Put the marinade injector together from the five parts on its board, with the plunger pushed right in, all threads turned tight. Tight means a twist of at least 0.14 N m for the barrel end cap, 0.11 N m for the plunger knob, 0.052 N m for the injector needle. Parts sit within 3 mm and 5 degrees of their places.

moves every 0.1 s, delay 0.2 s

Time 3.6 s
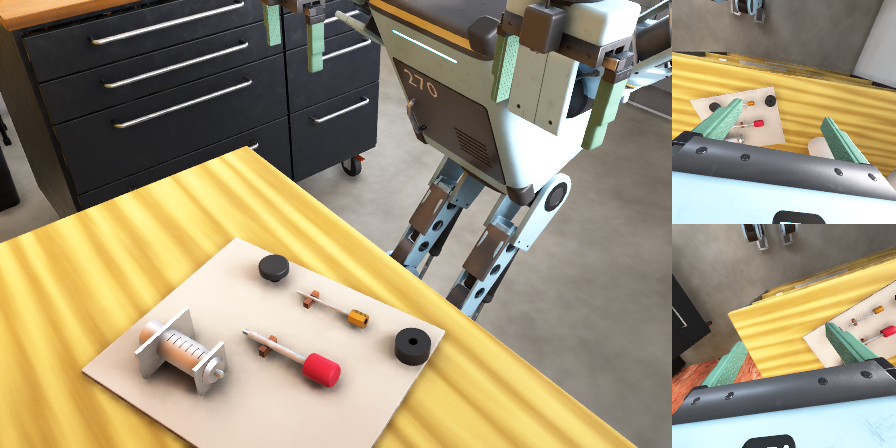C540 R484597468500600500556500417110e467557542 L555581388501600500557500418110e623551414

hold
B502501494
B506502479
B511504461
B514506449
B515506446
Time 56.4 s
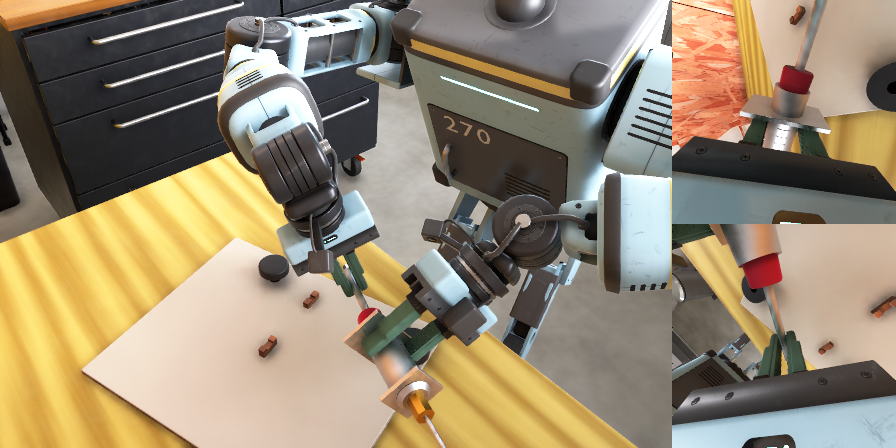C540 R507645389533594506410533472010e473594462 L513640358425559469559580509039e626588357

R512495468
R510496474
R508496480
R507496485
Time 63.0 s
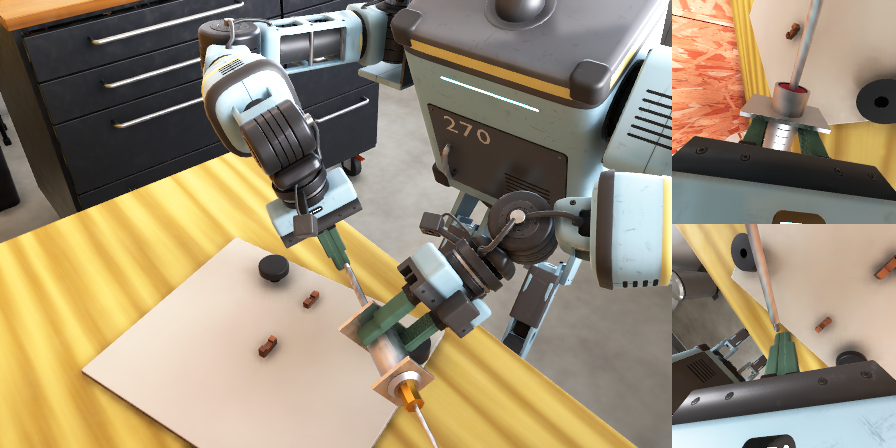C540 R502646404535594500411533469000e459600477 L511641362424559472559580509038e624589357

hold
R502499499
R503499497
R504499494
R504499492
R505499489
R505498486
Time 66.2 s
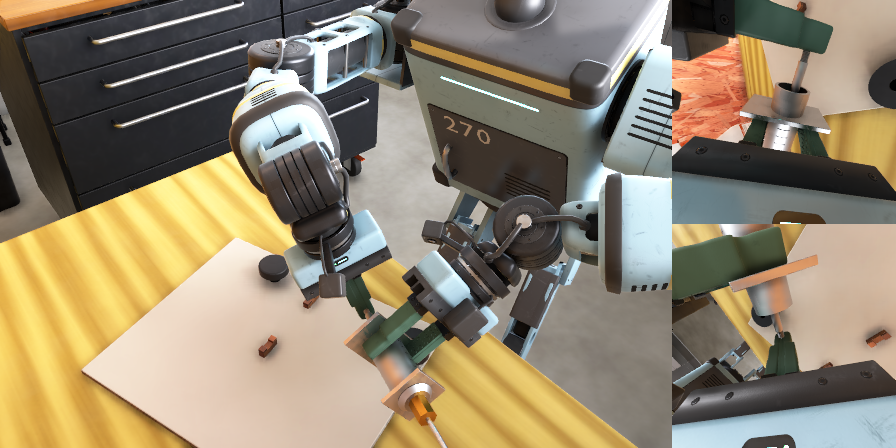C540 R509644380533594503410533470000e481599454 L513640357426559467559580510038e626588357

R501499506
R500499508
R499499508
R499499506
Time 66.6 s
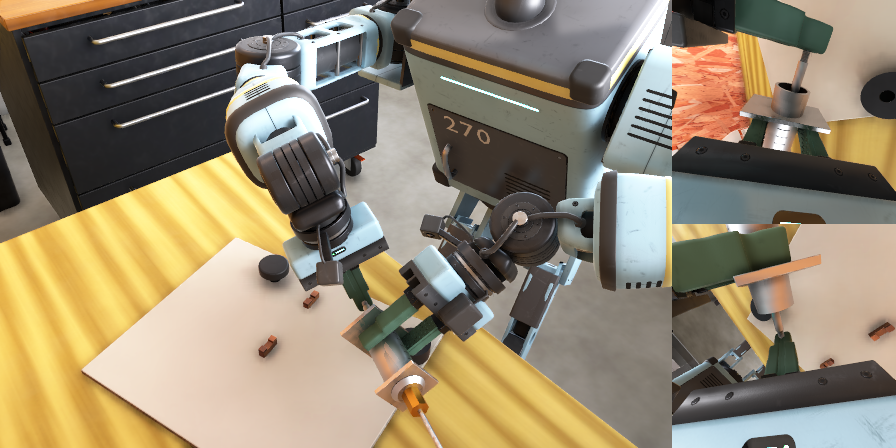C540 R509644384534594501411533469000e476599458 L512640361425559471559580509038e625588357

R499500505
hold
hold
hold
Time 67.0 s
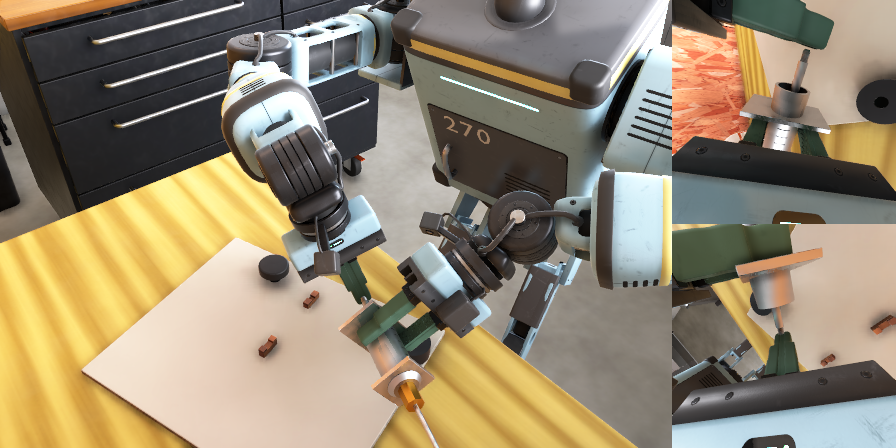C540 R508644386535594500411533469000e473599461 L511641362424559472559580509038e625589357

R500500500500500500540
R500500500500500500540
R500500501500500500540
R500500501500500500540
R500500500500500500531
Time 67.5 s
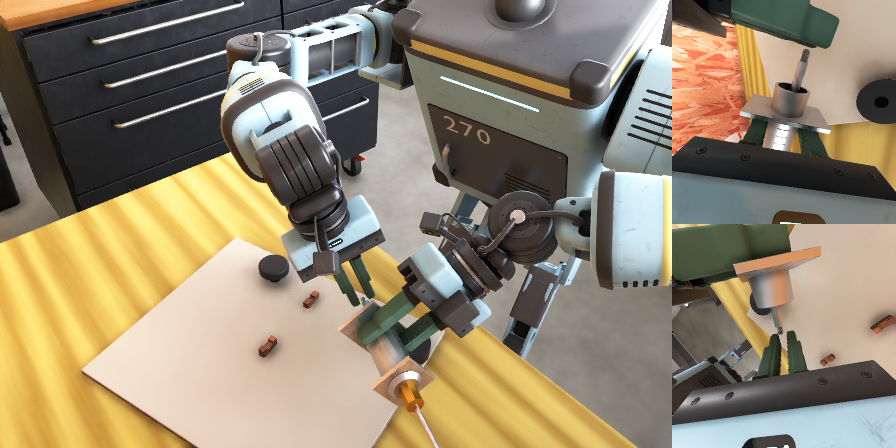C540 R508644386535594500411533469018e472599461 L511641362424559472559580509038e625589357

hold
hold
hold
R499498500
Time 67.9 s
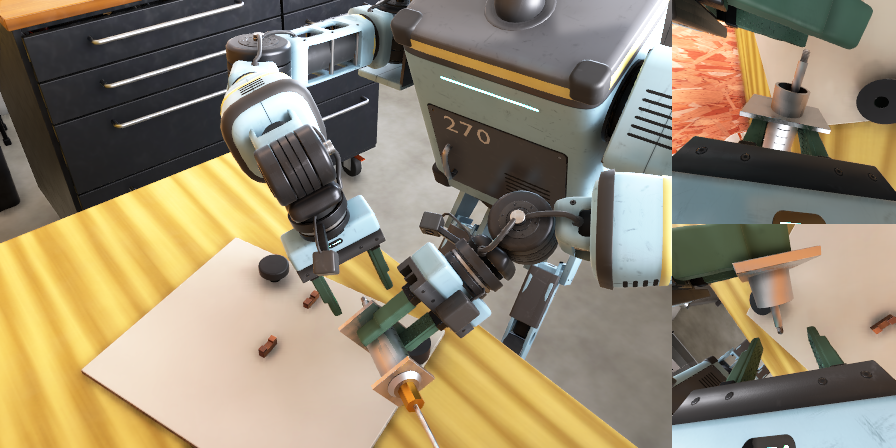C540 R508644386535594500411533469063e472599461 L511641362424559472559580509038e625589357

R498494500
R498490500500498501500 L502498499501499501500
R498487500499496502500 L504496497503498502500
R501489498496489503500 L510493493508496503500
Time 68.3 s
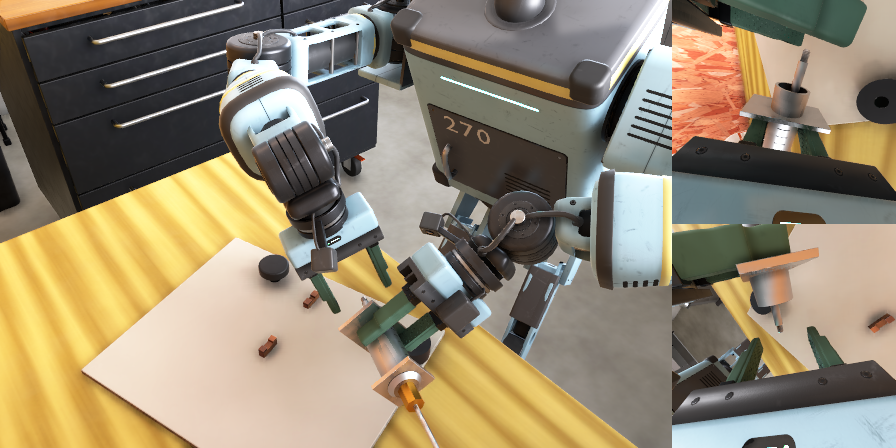C540 R507643386535594500411533469063e472599461 L511641362424559472559580509038e625589357

R507495496493480506500 L517489488515493505500
R514503495491471509500e512494490 L524485483521490506500
R520511494491464511500e516495488 L530482478526488507500
R523515493491460512500 L532480476530486508500
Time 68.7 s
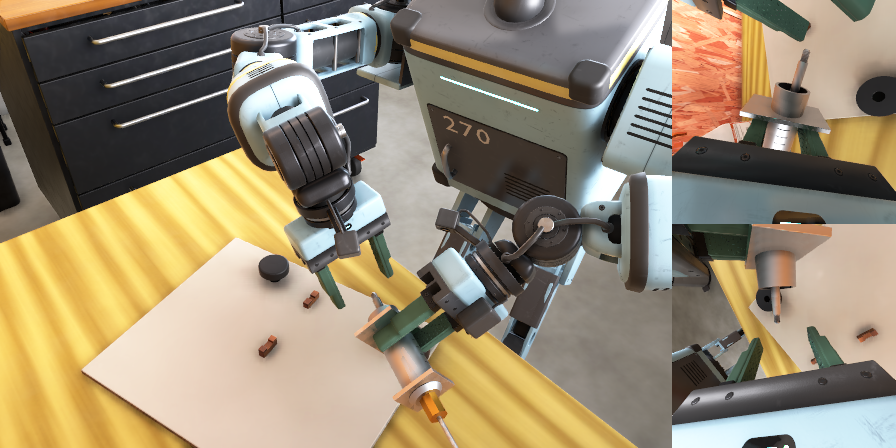C540 R509639385528596500419524447063e475596460 L517637358423559476553580529038e631589357

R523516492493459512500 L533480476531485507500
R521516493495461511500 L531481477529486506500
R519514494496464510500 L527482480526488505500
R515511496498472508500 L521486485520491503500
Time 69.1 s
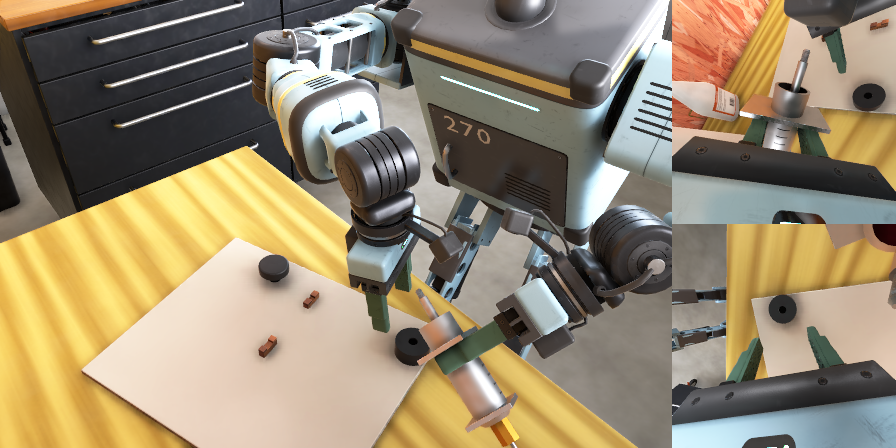C540 R519646382511599500462504408063e483595453 L531629348421560486534561571038e649591360

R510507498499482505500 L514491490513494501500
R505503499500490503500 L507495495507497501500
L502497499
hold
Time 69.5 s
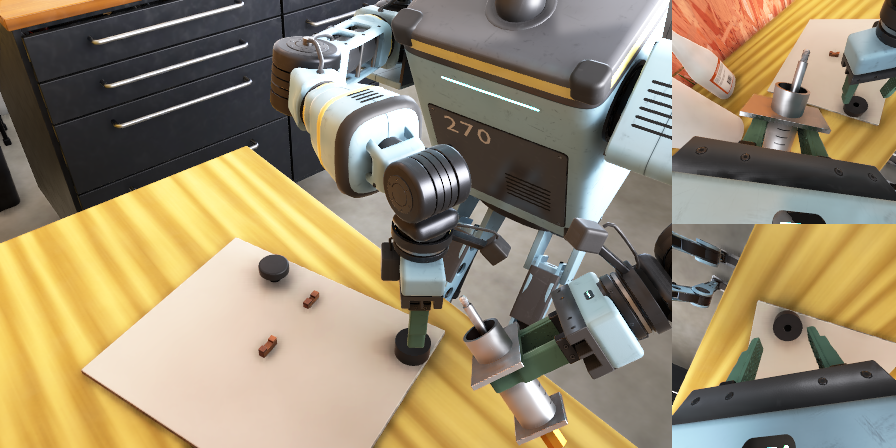C540 R525650380500600500498500400063e490596449 L539624342420559493522541589038e658593363

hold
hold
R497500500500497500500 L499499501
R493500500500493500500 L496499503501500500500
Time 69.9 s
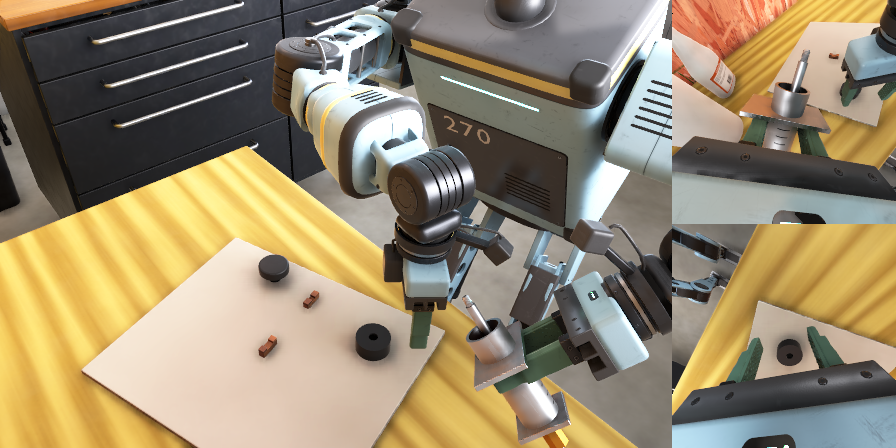C540 R525650380499600500500500400063e491596449 L539624341420559493522540589038e658594363

R486500500499487500500 L493498505
R480499501499482500500 L490497507501500500500
R478499501500480500500 L489497508501501501500
R479499501500480500500 L490496508501501501500
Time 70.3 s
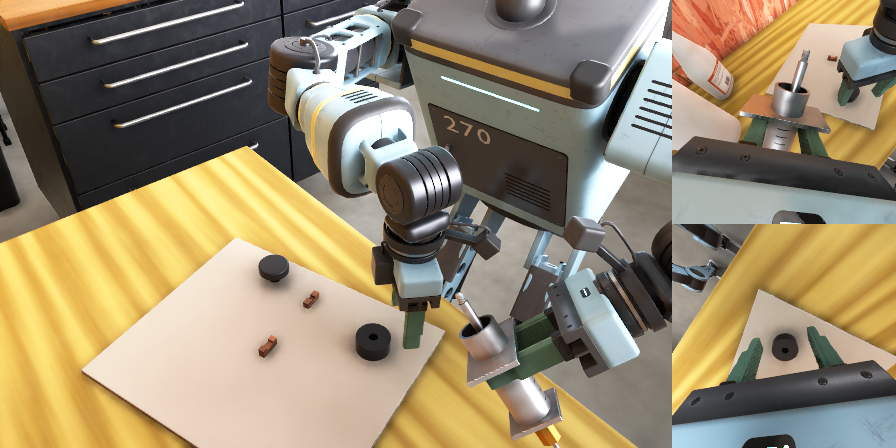C540 R520650380500600499514499401063e489596450 L537624343420559494522539590038e657593363

R485499501500485500500 L493497506
R490499501500491500500 L496497504501500500500
R496500500500496500500
R499500500
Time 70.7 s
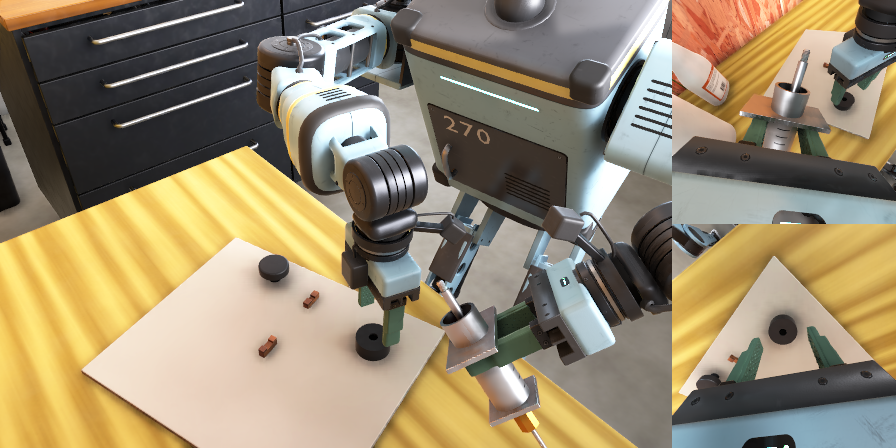C540 R512650380500600500539500408063e485597452 L533623346419559495522537590038e654591362

R500500500500500500500
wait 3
L500500500
hold
hold
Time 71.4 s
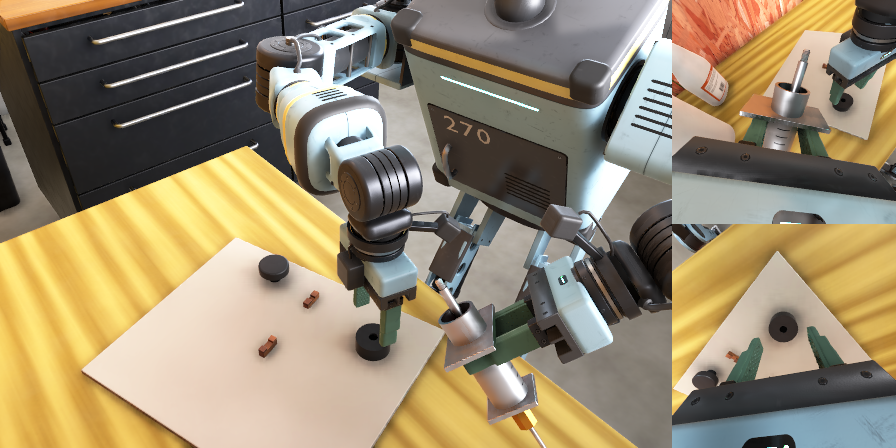C540 R512650380500600500541500409063e484597452 L533623346419559496522537590038e653591362

hold
R500502500
R500505500
R500510501
R500515501
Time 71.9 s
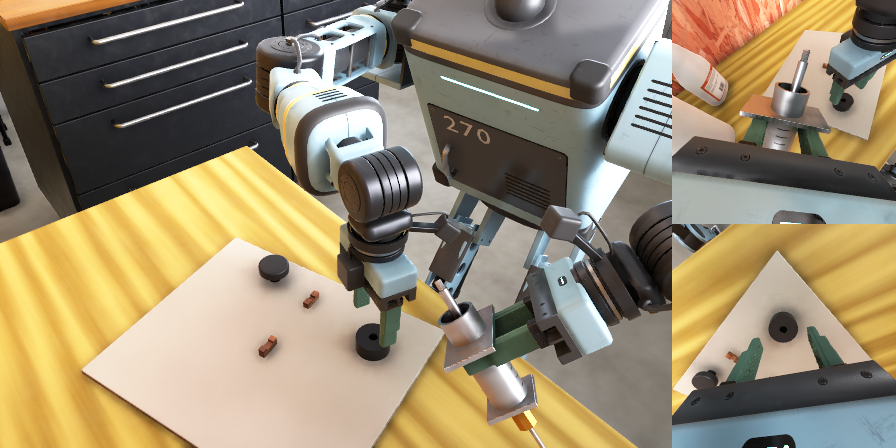C540 R512650380500600500541500409063e484597452 L533623346419559496522537590038e653591362

R499517501
R499517500
R499515500
R500513500
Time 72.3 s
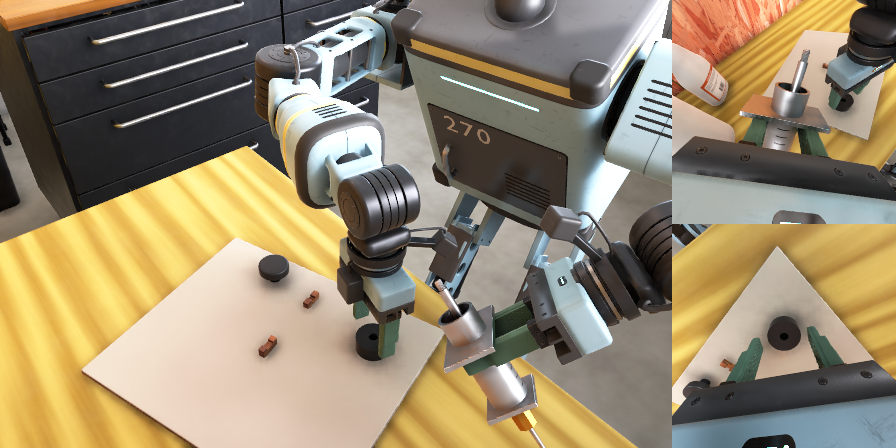C540 R511657381500600500541500409063e483600452 L533623346419559496522537590038e653591362

R500508500
R500504500
R500502500
hold
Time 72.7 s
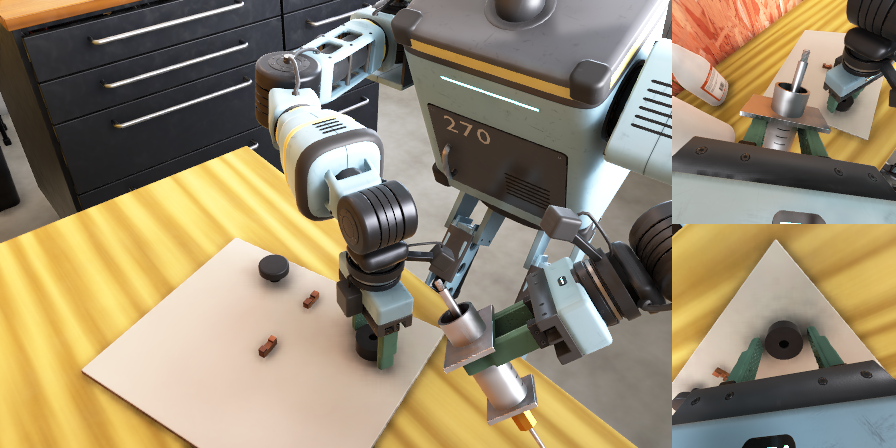C540 R511662380500600500541500409063e483603452 L533623346419559496522537590038e653591362

hold
hold
R500500501500500500477
hold
hold
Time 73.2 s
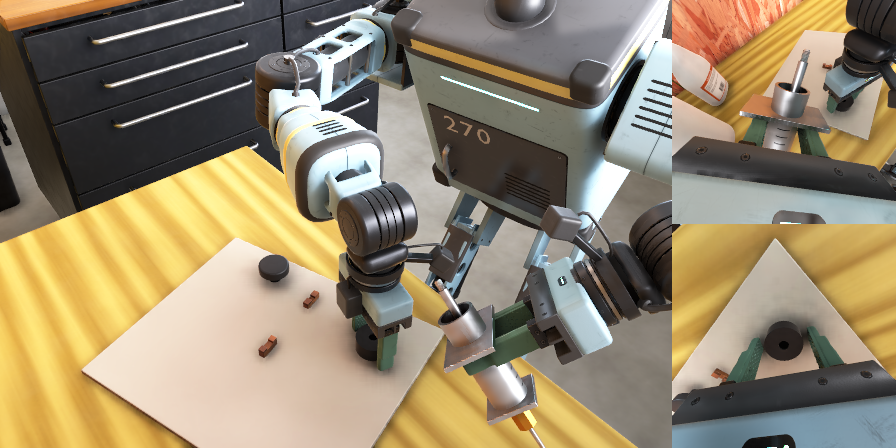C540 R511662380500600500541500409063e483604452 L533623346419559496522537590038e653591362

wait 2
R500500500500500500492
R500498500
R500494500
R500486500499499500500
